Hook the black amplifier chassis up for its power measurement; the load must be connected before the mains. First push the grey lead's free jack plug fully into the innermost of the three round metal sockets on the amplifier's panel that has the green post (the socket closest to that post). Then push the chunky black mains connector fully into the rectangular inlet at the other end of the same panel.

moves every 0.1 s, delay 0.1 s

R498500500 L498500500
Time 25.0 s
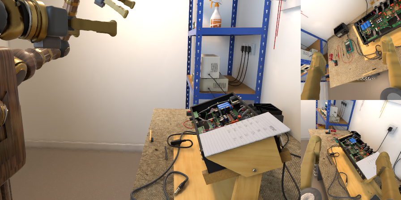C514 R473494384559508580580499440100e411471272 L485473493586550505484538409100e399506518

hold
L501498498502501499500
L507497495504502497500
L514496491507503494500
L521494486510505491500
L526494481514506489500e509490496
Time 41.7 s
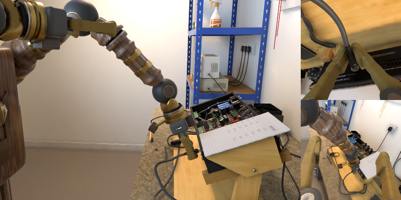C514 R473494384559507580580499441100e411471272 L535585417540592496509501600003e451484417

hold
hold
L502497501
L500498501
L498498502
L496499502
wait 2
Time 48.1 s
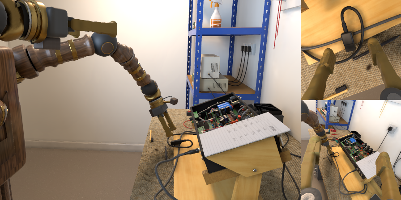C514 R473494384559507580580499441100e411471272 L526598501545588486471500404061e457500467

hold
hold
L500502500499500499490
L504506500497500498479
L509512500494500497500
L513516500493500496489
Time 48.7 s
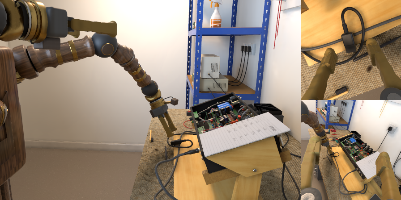C514 R473494384559507580580499441100e411471272 L528600501546588484471498404040e457504469

L513518499493500496500
L512517498494500496500
L509515497
L506513497
L503509497
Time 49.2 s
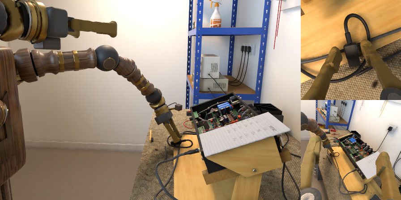C514 R473494384559507580580499441100e411471272 L534608501549584477470491405037e457517473

L500505497
L498501498
hold
L498501498500500500463
hold
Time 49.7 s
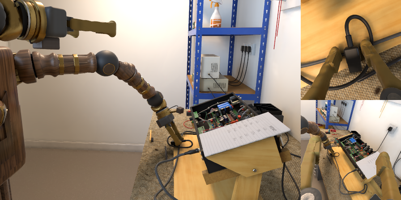C514 R473494384559507580580499441100e411471272 L535609501549584477471491405036e457519473

hold
hold
hold
hold
L493497499
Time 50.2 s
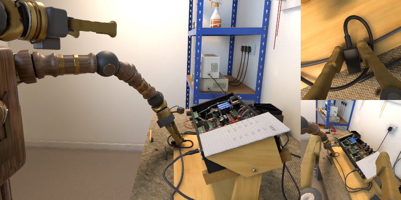C514 R473494384559507580580499441100e411471272 L536609501549584477471492405024e458519473

L490493500
L486488502501502499500
L484484503504505498500
L484483504507510497500
L486485502510514497500
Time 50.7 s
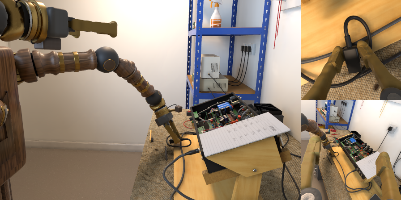C514 R473494384559507580580499441100e411471272 L533606501550584477467494406024e457512474

L489487502512517496500
L490488501513518496500
L491489501513519496500e504505491
L491490500513519496500
L493491500513519496500
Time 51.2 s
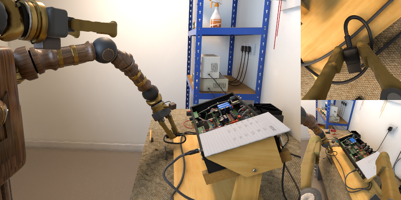C514 R473494384559507580580499441100e411471272 L530602502549585479447510416024e456506474

L493492500514519496500
L493493500513519496500
L494493500513519496500
L495494500513519496500
L496494500513519496500
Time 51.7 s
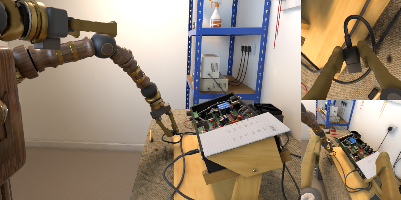C514 R473494384559507580580499441100e411471272 L528600502548586482427527437024e455502473

L497494499513519496500
L497495499513519496500
L498495499513519496500
L498495499513519497500
L498496499514519497500
